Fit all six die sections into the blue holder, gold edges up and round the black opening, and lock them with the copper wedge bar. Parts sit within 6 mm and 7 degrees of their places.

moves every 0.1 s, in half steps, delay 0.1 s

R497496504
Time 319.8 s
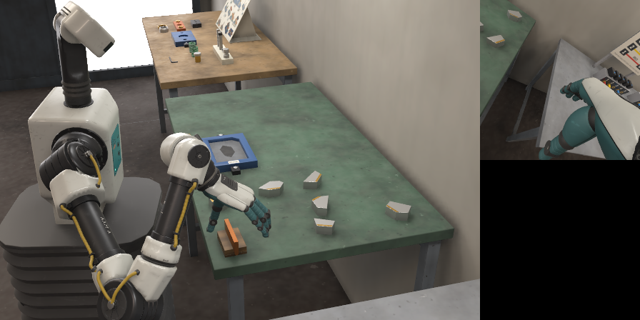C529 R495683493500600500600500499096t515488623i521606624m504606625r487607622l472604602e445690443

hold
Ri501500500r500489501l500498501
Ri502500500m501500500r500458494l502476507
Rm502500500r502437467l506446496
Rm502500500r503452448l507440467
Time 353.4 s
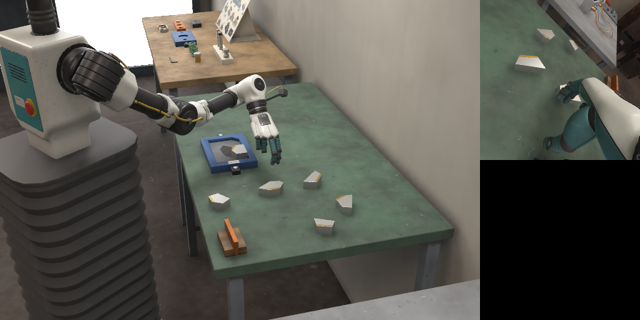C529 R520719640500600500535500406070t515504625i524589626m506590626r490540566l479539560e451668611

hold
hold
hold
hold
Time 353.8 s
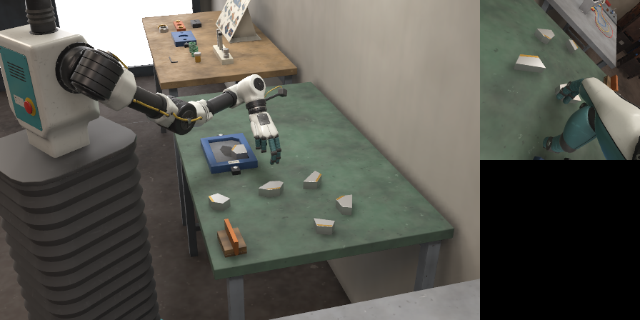C529 R520719640500600500535500406070t515504625i524589626m506590626r490540566l479539560e451668611

hold
R498496500500498500500i500501500m501499500
R504496486500488500500t500511500i500490500m501488500
R510498469500474498500
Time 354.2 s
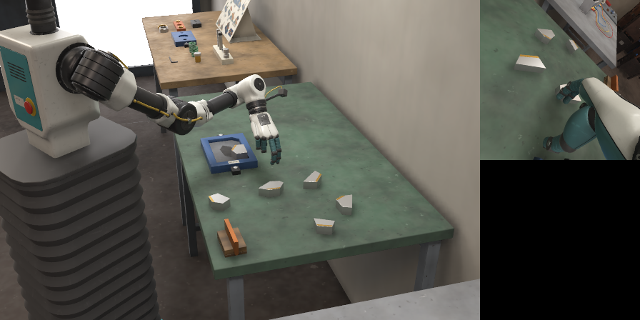C529 R520719640500600500536500407070t515504625i524589626m506589626r490540566l479539560e451668611

R517498448500454498500t500510500i500490500m500490500
R524496431500438500500t500502500
R532496415498424500500t500502500i500496500
R534496412500418500500t500503500
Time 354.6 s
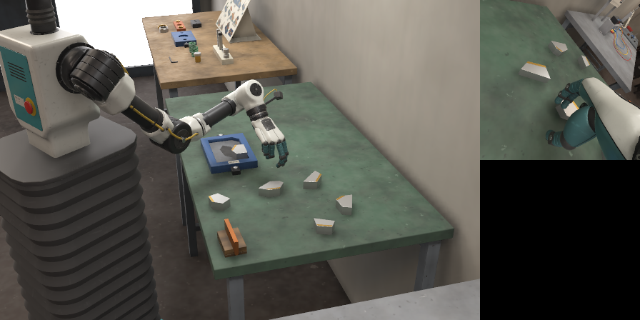C529 R524719630500600500563501422047t515515625i524578626m507576626r490540566l479539560e446681600

R534496410500418500500t500501499i500498499m500498499
R536496410500416498500t500502500m500499500
R536496412500416498500
R534496412500416498500i500501500
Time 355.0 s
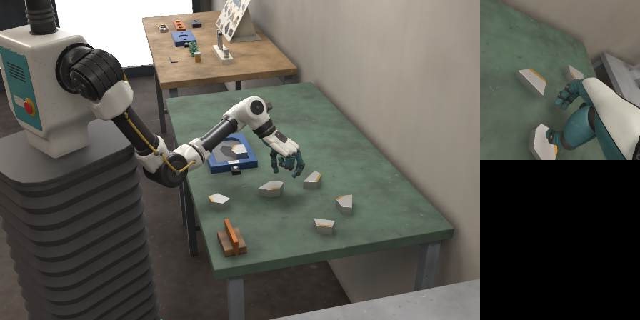C529 R533719611499600500596501472043t515517624i524575625m507575625r490540566l479539560e446692572

R532496414500418500500t500501500
R531496417500422500500
R531494423500426500500
R528496425500430500500
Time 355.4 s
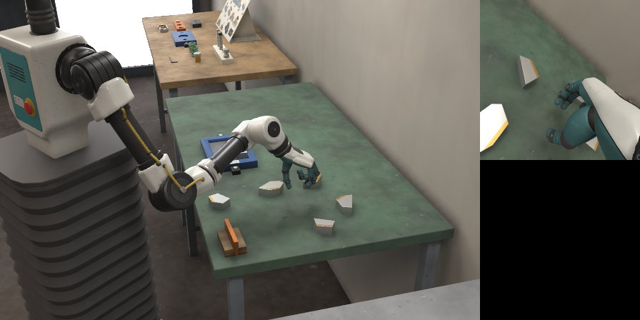C529 R540719593500600499595500532042t515518625i524575625m507575626r490540566l479539560e456686535

R528496431502436502500
R527496433502442502500
R526496439502446500500
R526498439500448500500
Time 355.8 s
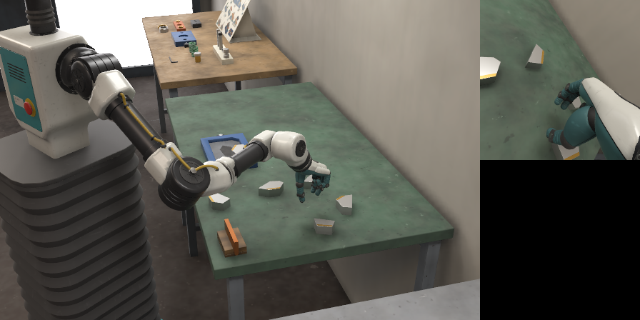C529 R546719578500600499569501573042t515518625i524575625m507575626r490540566l479539560e466663511

R528500441500448500500
R526504443500448500500
R518512454502456500500
R510524471502468500500
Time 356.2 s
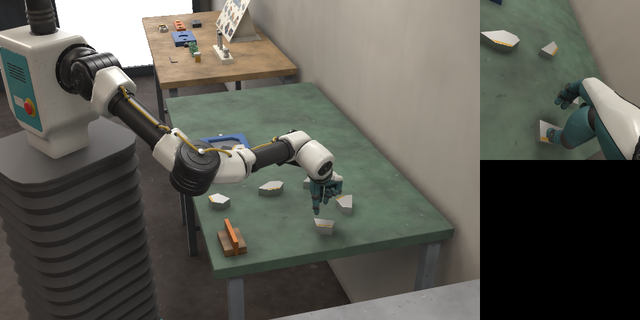C529 R552720565501600499537500593042t515518625i524575625m507575626r490540566l479539560e473655511

R502522486500482500500
R499510496
hold
hold
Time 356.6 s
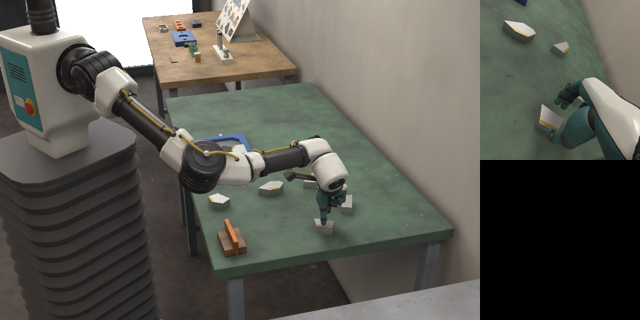C529 R554724561500600500522500598042t515518625i524575625m507575626r490540566l479539560e475658518

hold
R496506501
R496514501500500502500
R498520502
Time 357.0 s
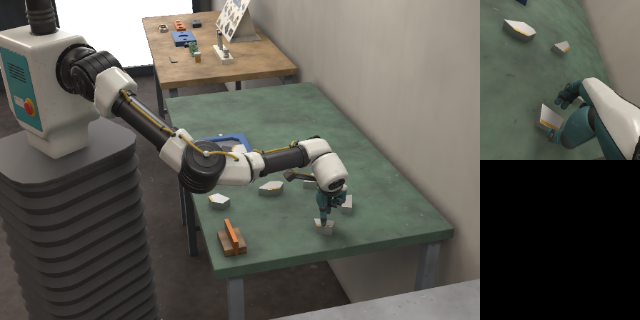C529 R554725561500600500522500598042t515518625i524575625m507575626r490540566l479539560e475659518

R498520502
R496518501
R496510501
R498504502
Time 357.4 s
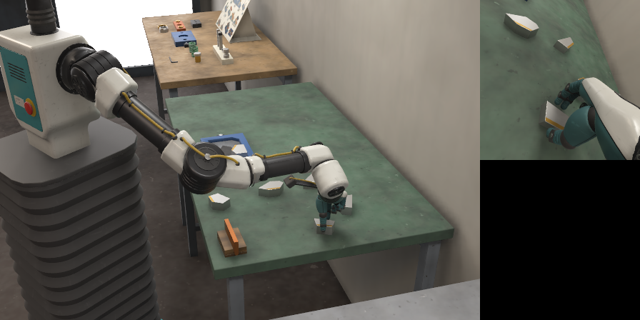C529 R554730561499600500522500598042t515518625i524575625m507575626r490540566l479539560e475662522

R498498500
hold
hold
Rt500506500i500496501m500494500
hold
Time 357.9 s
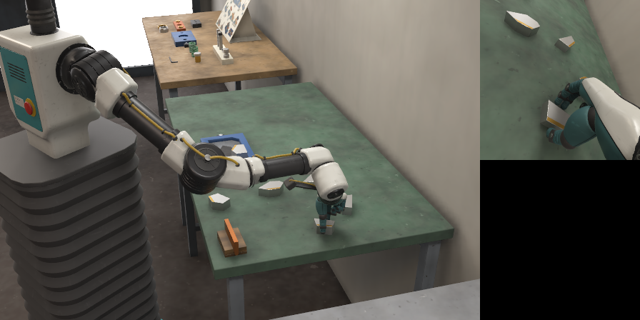C529 R554731561499600500522500598042t515518625i524575625m507575626r490540566l479539560e475662522

Rt500505500i500495500m500494500
Rt500505500i500493500m500494500
R496496501t500500499i500493500m500494500
Rt500502499i500499499m500498499
